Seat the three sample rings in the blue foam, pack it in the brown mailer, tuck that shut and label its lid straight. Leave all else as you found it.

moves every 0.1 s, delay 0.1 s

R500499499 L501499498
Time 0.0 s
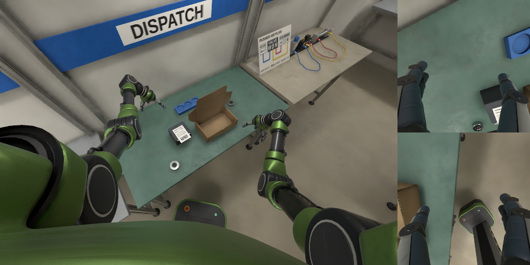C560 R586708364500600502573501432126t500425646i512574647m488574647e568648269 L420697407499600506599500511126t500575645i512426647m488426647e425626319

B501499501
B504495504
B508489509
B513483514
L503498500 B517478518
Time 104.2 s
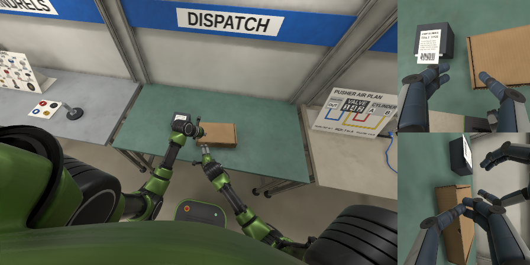C560 R495707340482528594507405530006t500488645i512511646m488511646e557658225 L485694363496584554596517480052t500535645i512466647m488466647e446659255

R433504529500501504500t500488500i500512500m500512500 L436483522503494490500
R436504534498501502500t500496500i500504500m500504500 L437484522503495491500
R439502539496500500500t500491500i500509500m500509500 L437484521502495492500
R444502542495500499500 L438485520502496493500
R452502540494499498500 L443486519501497494500
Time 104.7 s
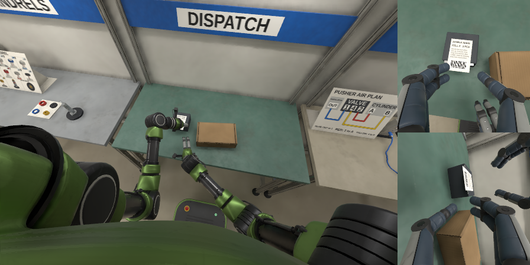C560 R469709354483529594510405531030t500475645i512523647m488523647e538656246 L459687373504582556599504487051t500535645i512466647m488466647e444658259

R463503535494499497500m500503500 L451488516501497495500
R477502523495499498500 L468491510
L484495504
R498499502
hold
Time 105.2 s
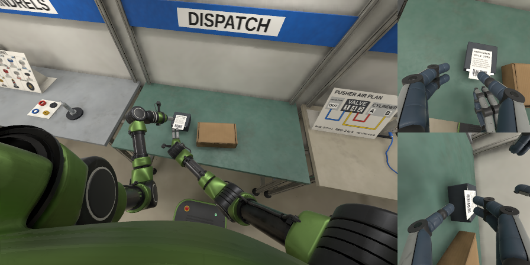C560 R459710364483535592507407537035t500473646i512525647m488526647e527650257 L446684377507582557599499489051t500535645i512466647m488466647e443658264

hold
hold
hold
hold
hold
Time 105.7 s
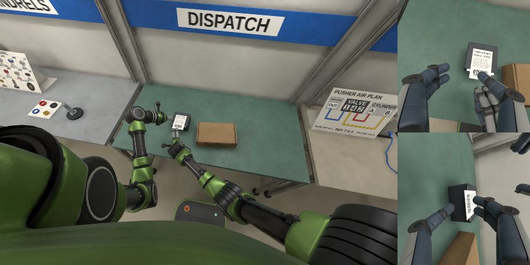C560 R459710364483535592507407537035t500473646i512525647m488526647e527650258 L446684377506582557599500489051t500535645i512466647m488466647e442658264

hold
hold
hold
hold
R502499498 L501498499
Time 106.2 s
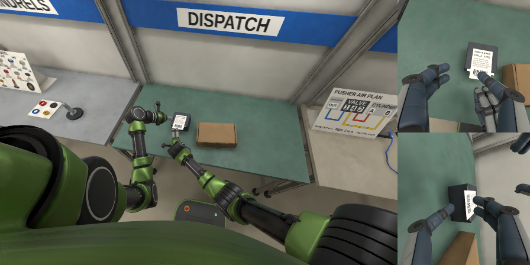C560 R459710364483535592507407537035t500473646i512525647m488526647e527650258 L446684377506582557599500489051t500535645i512466647m488466647e442658264

hold
hold
L501499499
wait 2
R503503507t500503500i500498500m500498500 L501499499
R505506516t500508498i500494499m500494499
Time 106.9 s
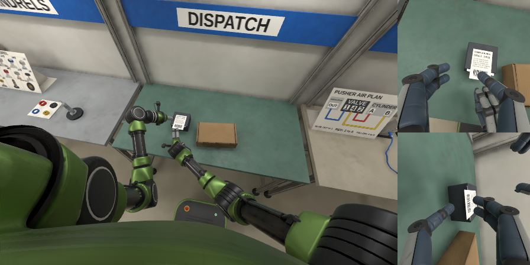C560 R459710364483535592507407537034t500474646i512525647m488525647e527650258 L446684377506582557599500489051t500535645i512466647m488466647e442658264

R507507524t500503499i500498499m500497499
R507507527t500511496i500491497m500490497
R507505525t500501501i500498501m500498501
R506503521t500506499i500496499m500496499
R504501513t500515494i500488496m500488496
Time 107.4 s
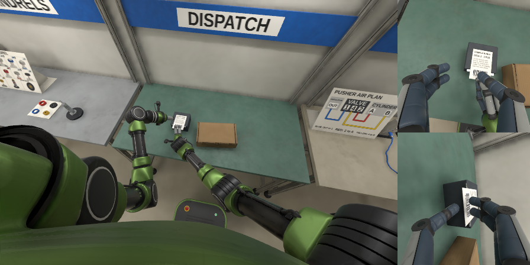C560 R462713374483535592507407537019t500482644i512518646m488519646e524646266 L446684377506582557599500489051t500535645i512466647m488466647e442658264

Rt500502500i500498500m500497500
Rt500493503i500504502m500503502
Rt500494505i500503503m500503503
Rt500500503i500499502m500498502
Rt500503501
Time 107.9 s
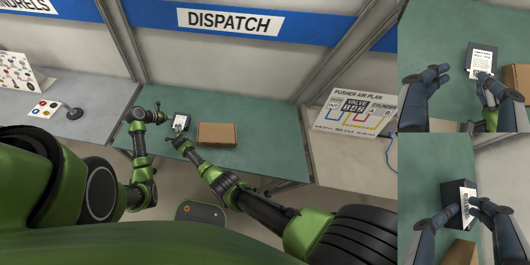C560 R462713376483535592507407537013t500485646i512515647m488514647e523645268 L446684377506582557599500489051t500535645i512466647m488466647e442658264

Rt500505500i500495500m500495500
Rt500506500i500495500m500494500
Rt500506500i500495500m500494500
Rt500506500i500495500m500499500
Ri500494500m500500499
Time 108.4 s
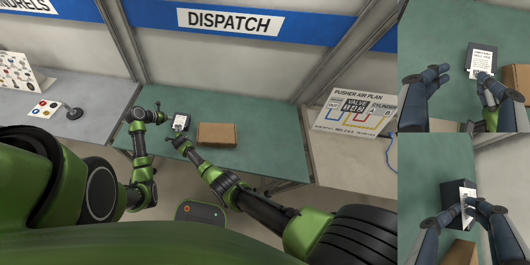C560 R462713376483535592507407537001t500492646i512509647m488511648e523645268 L446684377506582557599500489051t500535645i512466647m488466647e442658264

R501499499t500502499i500499500m500497499
Rt500512493i500492496m500487495
Rt500523485i500483490m500478490
Rt500530479i500477486m500473485
Rt500528481i500477487m500473486
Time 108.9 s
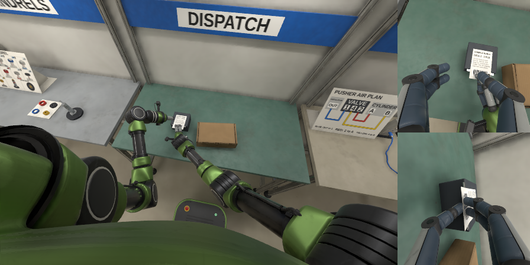C560 R462712376483535592507407536000t500495644i512507645m488509646e523645268 L446684377506582557599500489051t500535645i512466647m488466647e442658264

Rt500527482
Rt500526483
R501501493
R500499487
R498495477
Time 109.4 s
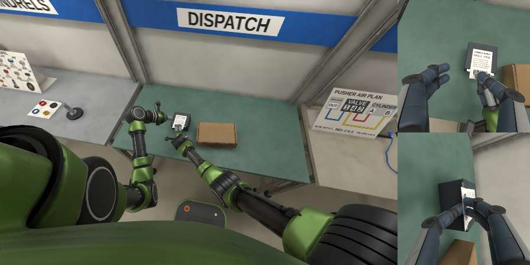C560 R462712376483534592508407536000t500495644i512507645m488508646e523645267 L446684377506582557599500489051t500535645i512466647m488466647e442658264

R496491467
R495482462
R494474461t500523485i500476486m500474485
R494463462t500521487i500475485m500473484
R495453463
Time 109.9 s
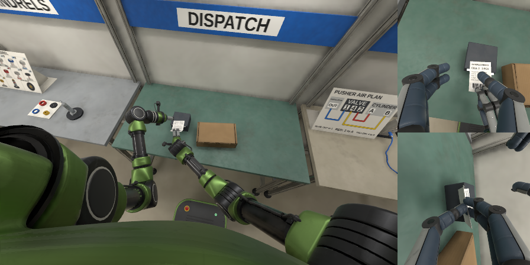C560 R460705363483535592507407537000t500498642i512508646m488509647e529651256 L446684377506582557599500489051t500535645i512466647m488466647e442658265

R506451464
R524456465500500500500
R544466467t500520488i500474485 L509501499501504501500t500502500i500499500m500499500
R557474471500499500500 L524505501503512502500
R564479475499499500500 L542510504505521503500t500508500i500492500m500492500
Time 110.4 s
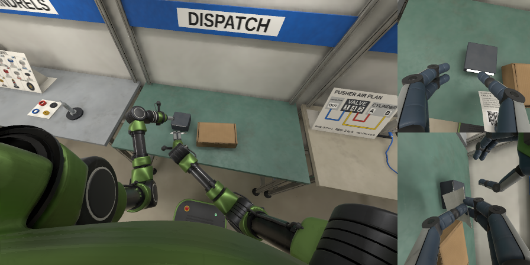C560 R472688348482536591507408538000t500498642i512508646m488508647e541657242 L450685378509581558598501483054t500536645i512466647m488466647e443658265

R567482480499498500500 L557515507507529504500t500509500i500490500m500490500
R568485485499498500500 L566517509508534504500t500507500i500493500m500493500
R569487489500498500500t500520489m500472483 L571519509509537504500t500511500i500488500m500488500
R569489494500498500500 L572518509509538504500t500506500i500494500m500494500
R569491500500497500500 L572519508509538505500t500513500i500487500m500487500
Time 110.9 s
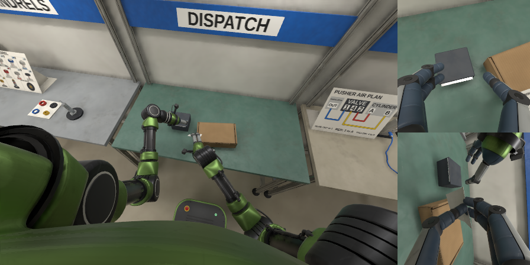C560 R500682343479538590506408540000t500498642i512508646m488508647e555659227 L477693382533575557579512439080t500549645i512452647m488452647e444656273

R568494509499497500500 L567517507509535504500t500510500i500490500m500490500
R566498519499497500500 L559515506507531504500
R559502531499497500500 L544510505505523502500
R549508542499496500500t500519490i500474484 L525505503
R535511548499496500500 L510502500501506500500t500501500
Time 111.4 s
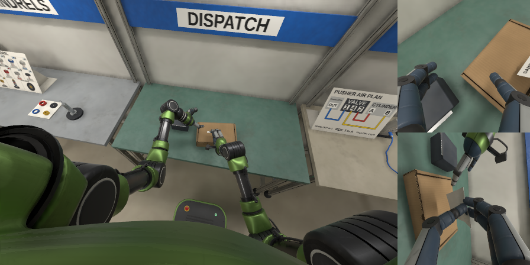C560 R522682351474539588504409541000t500498642i512508646m488508647e553658226 L497698384548573549553520418099t500558646i512443647m488443647e449652285

R520514548499496500500 L502500499
R508511538
R502507522
Rm500471482
hold
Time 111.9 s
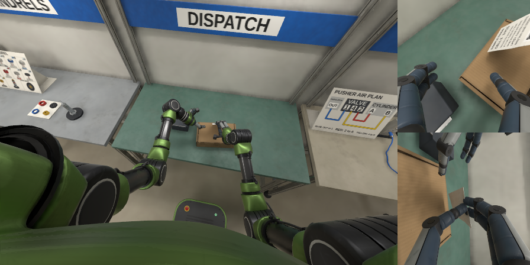C560 R527687365470540587502409542000t500498642i512508646m488508647e552658238 L498698383549573548551520417099t500559646i512443647m488443647e449652285

hold
R500499499
Rt500518490i500473483
hold
hold
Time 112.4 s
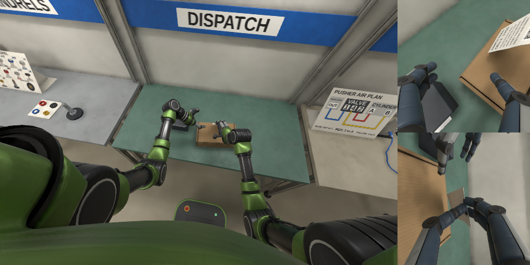C560 R527687365471540587502409542000t500498642i512508646m488508647e552658239 L498698384549573548552520417099t500559646i512443647m488443647e449652285

hold
hold
Rt500517491m500471481
hold
R499500499 L499499499
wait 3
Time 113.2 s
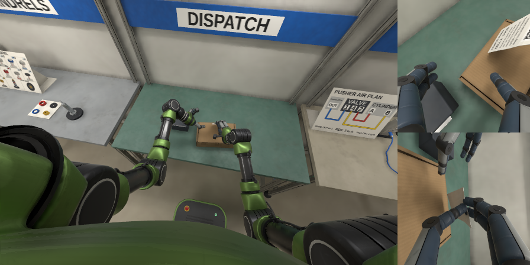C560 R527687365471540587502409542000t500498642i512508646m488508647e552658239 L497698384549573548552520417099t500559646i512443647m488443647e449652285

hold
R500503498501502504500t500517492m500470480
R499507498501505507500
R499512498501507510500
R499514499500507510500
R499516497499505508500
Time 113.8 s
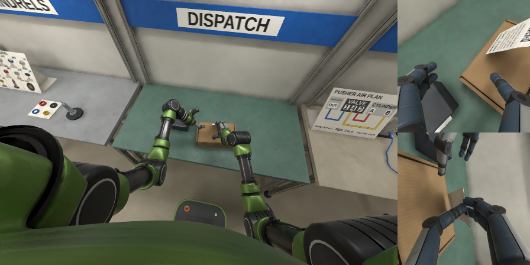C560 R527690365473537589513410541000t500497643i512508646m488508647e552658237 L497698384549573548552520417099t500559646i512443647m488443647e449652285

R500516495497503504500 L502500499
R499516490494501502500 L511502498
R499516486491500501500t500516492i500472482 L521505497
R499517485489500501500 L530507496
R500519486488500500500 L534509495
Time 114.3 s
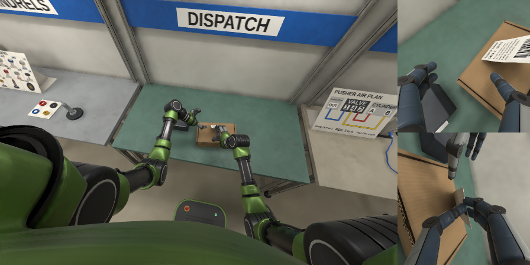C560 R526697362473543586518414548000t500497643i512507646m488507647e552658236 L503699383549573548551520417099t500559646i512443647m488443647e451652286

R500520489487500500500 L532513495
R500521492487500500500 L526518495
R500521496488500501500 L516522495
R500519498489500501500 L507523495
R500513499 L502520494
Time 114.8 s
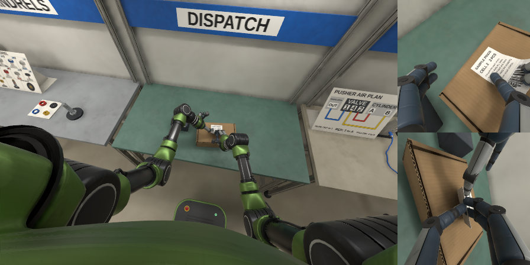C560 R526707359473558577519425563000t500497643i512507646m488507647e552658240 L512707381549573548552520417099t500559646i512443647m488443647e454651286

Rt500513494i500478487m500477486 L500516494
R500497502t500505498i500492496m500492496 L500512494
R501490506t500499500i500501500m500501500
R501483509t500498500i500502500m500502500 L499510496t500503500
R502476511t500501499i500501500m500501500 Lt500505500
